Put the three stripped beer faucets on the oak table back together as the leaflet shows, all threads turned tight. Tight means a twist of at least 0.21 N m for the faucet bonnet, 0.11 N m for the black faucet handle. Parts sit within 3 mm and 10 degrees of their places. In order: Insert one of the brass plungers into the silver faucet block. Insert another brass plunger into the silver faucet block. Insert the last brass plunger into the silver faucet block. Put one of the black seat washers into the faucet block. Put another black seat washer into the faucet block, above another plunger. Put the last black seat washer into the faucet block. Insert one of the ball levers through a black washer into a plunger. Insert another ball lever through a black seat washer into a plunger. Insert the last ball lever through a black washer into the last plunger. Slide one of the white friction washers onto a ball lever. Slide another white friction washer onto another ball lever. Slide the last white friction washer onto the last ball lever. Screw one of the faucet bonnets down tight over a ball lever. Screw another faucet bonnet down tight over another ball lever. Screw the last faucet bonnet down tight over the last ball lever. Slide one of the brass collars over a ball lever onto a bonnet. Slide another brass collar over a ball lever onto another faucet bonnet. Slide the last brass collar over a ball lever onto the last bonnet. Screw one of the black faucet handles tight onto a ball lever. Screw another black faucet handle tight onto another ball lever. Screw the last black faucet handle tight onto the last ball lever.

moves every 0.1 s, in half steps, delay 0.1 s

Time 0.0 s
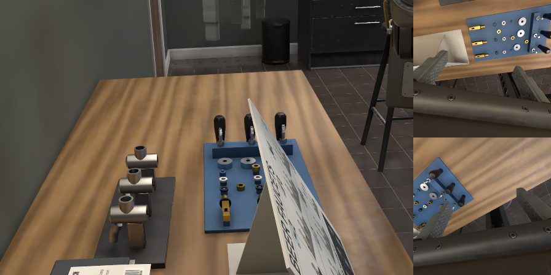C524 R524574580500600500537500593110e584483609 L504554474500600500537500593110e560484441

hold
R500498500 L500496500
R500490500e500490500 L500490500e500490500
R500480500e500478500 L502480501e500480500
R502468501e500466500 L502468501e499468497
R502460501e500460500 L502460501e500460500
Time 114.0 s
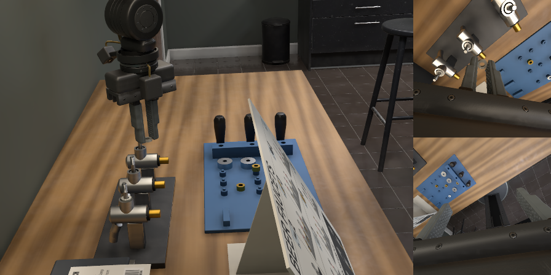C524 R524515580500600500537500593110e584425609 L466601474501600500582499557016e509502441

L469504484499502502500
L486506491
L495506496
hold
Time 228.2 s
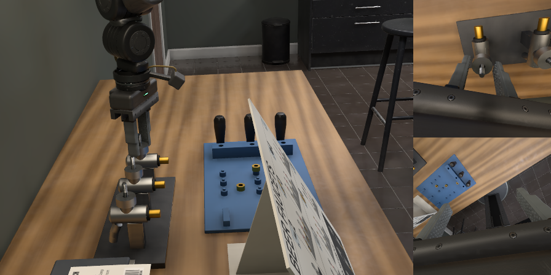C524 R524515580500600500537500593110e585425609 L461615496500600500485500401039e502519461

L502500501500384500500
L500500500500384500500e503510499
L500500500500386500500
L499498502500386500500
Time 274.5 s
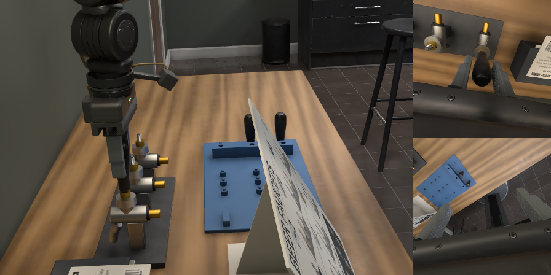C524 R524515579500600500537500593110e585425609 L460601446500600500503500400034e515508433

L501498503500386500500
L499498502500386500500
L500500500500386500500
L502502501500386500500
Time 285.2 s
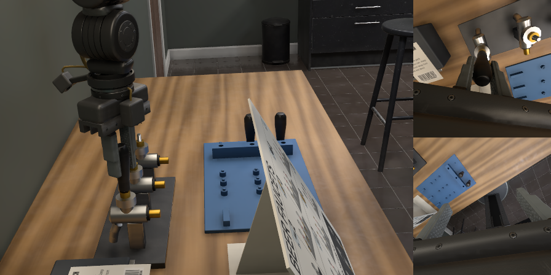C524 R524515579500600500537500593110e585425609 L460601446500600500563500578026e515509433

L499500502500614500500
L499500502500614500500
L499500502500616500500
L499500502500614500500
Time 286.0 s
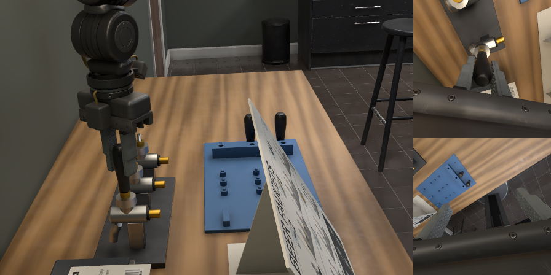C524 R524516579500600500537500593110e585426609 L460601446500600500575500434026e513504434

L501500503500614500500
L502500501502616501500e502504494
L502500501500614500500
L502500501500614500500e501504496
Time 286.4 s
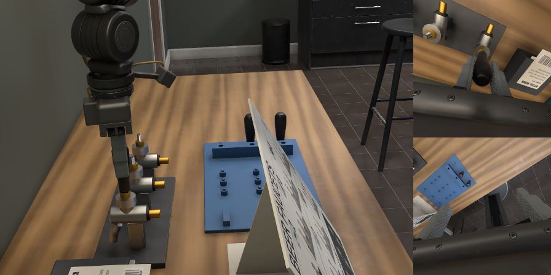C524 R524515579500600500537500593110e585425609 L460602446500600500505500400026e513503434

L502500501500614500500
L502500501500614500500e501504496
L500500500500614500500
L500500500501614498500e497504501
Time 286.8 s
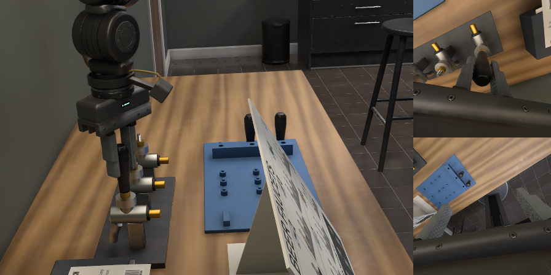C524 R524515579500600500537500593110e585425609 L460602446500600499432499427026e513503434

L500500500500616500500
L500500500500616500500
L500500500500614500500
L500500500500606500500
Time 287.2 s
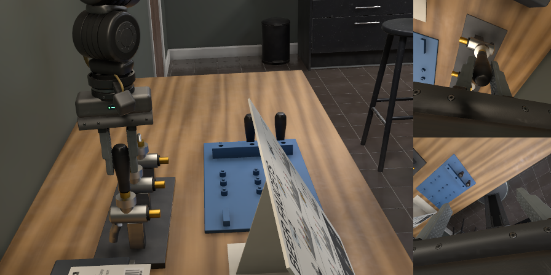C524 R524515580500600500537500593110e585426609 L460602446500600500400500499026e513502434

L500500500500570500500e496484507
L500500500500528500500
hold
hold
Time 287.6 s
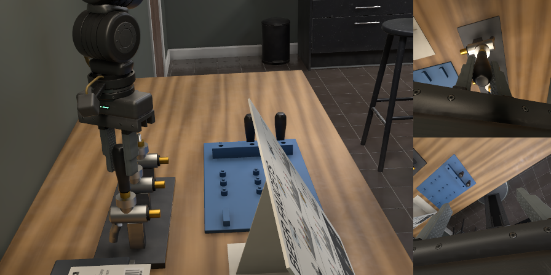C524 R524515580500600500537500593110e585425609 L460602446500600500412500548026e513500436

hold
L500500500500500500510
L500500500500500500508
hold
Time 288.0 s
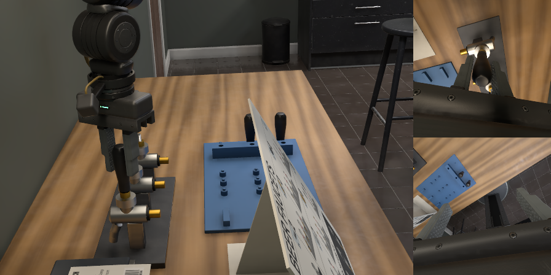C524 R524515580500600500537500593110e585425609 L460602446500600500412500548036e513500435

hold
L500498500500476500500
L502498501500432500500
L502500501500400500500
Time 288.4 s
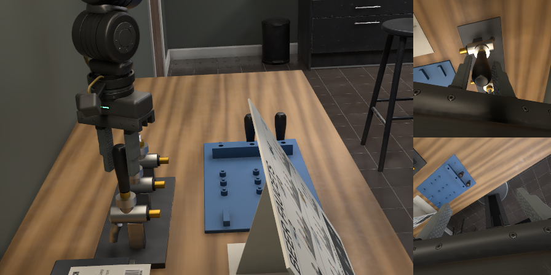C524 R524515580500600500537500593110e585425609 L460602446500600500407500537034e513500435

L500500500500388500500
L500500500500388500500
L500500500500386500500
L500500500500386500500
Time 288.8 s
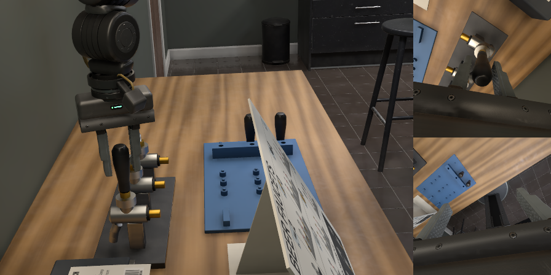C524 R524515579500600500537500593110e585425609 L460602446500600500408500462034e513503434

L500500500500384500500
L502500501500386500500
L502500501500386500500
L500498500500386500500
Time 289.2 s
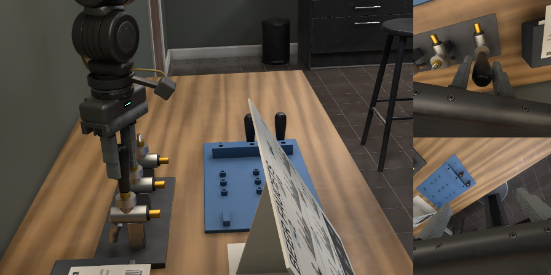C524 R524515580500600500537500593110e585425609 L460602446500600500464500407034e514507433

L499500502500386500500
L499500502500386500500
L499500502500386500500
L502498501500388500500e501504498
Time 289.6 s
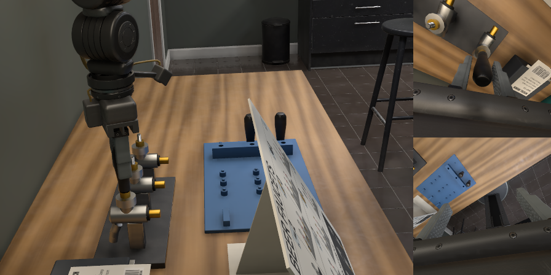C524 R524515580500600500537500593110e585425609 L460602446500600500542500409034e515510433

L502500501500386500500
L500500500500386500500
L501500498500386500500
L500498500500386500500e503502499
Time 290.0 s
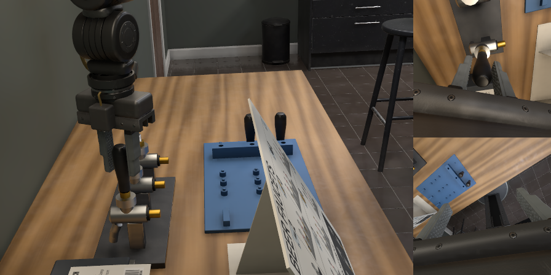C524 R524515580500600500537500593110e584425609 L460602446500600500594500467034e515511432

L500500500500386500500e500494500
L501500503501386498500
L501498503500386500500e500500500
L502500501500386500500
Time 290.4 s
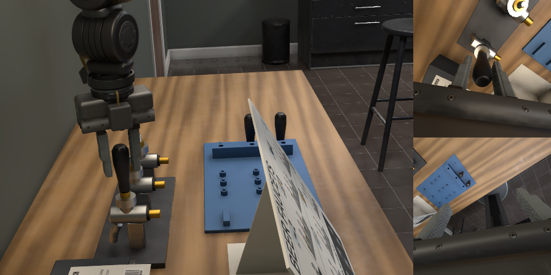C524 R524515580500600500537500593110e585425609 L460602446500600500584500554034e515512432

L500500500500386500500e497498501
L501500498500386500500
L500498500500386500500e500500500
L502500501500384500500e503498499
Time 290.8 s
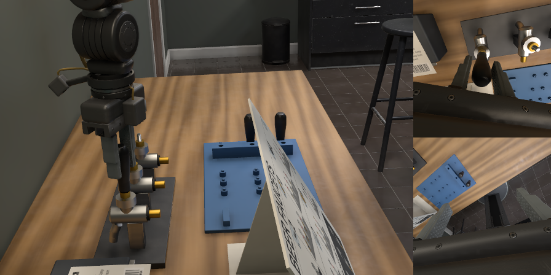C524 R524515579500600500537500593110e585425609 L460602446500600500530500595034e515512432

L499498502500386500500
L500498500500410500500
L500500500500452500500
hold
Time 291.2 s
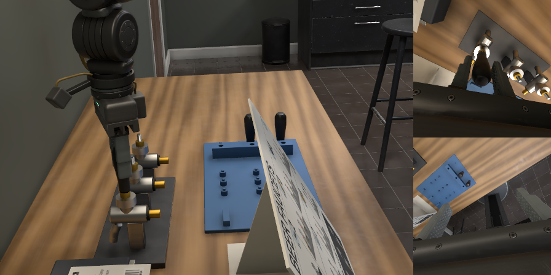C524 R524515580500600500537500593110e585425609 L460602446500600500462500593034e515513432

hold
L502500501500500500466
hold
hold
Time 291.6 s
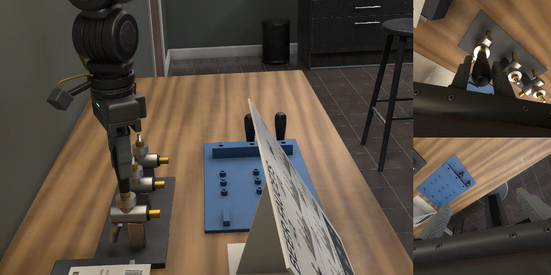C524 R524515580500600500537500593110e585425609 L460602446500600500460500592033e515513432

hold
hold
hold
L500498500500524500500
L500498500500568500500e500486500
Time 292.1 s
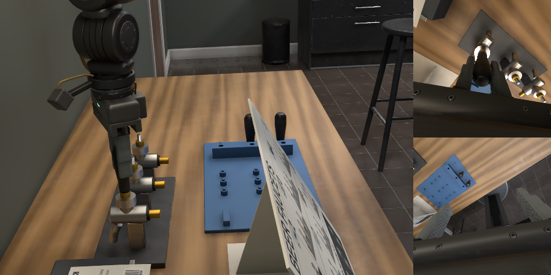C524 R524515579500600500537500593110e585425609 L460602446500600500461500592026e515513432

L500498500500602500500
L499498502500614500500
L499498502500614500500
L499500502500614500500
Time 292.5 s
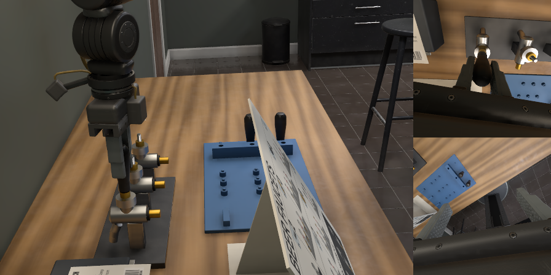C524 R524515579500600500537500593110e585425609 L460602446500600500538500593026e515510432

L499500502500612500500e497486503
L499500502500614500500
L499500502500614500500
L499500502500616500500
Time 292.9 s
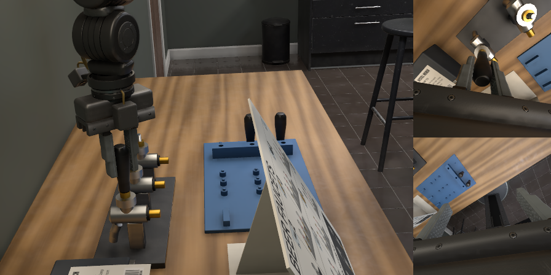C524 R524515579500600500537500593110e585425609 L460602446500600500588500547026e515508433

L499500502500616500500e496482505
L499500502500614500500
L501500503500614500500
L501500503500614500500
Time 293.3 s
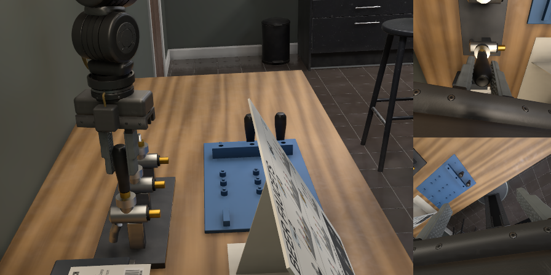C524 R524515579500600500537500593110e585425609 L460602446500600500595500469026e514505434

L502500501500616500500
L502500501500614500500
L502500501500614500500e500500500
L502500501500614500500
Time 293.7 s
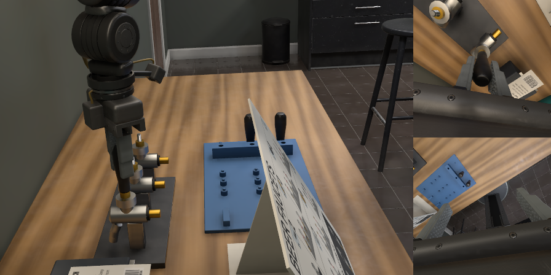C524 R524515580500600500537500593110e585425609 L460602446500600500534500406026e513503434

L502500501500614500500e501504498
L502500501500614500500
L500500500500614500500e498504499
L500500500500614500500
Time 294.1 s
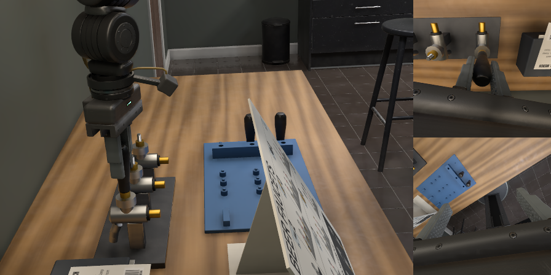C524 R524515579500600500537500593110e585425609 L460602446500600500465500406026e513503434

L500500500500614500500e499506497
L500500500500614500500
L500500500500614500500e501504498
L500500500500614500500
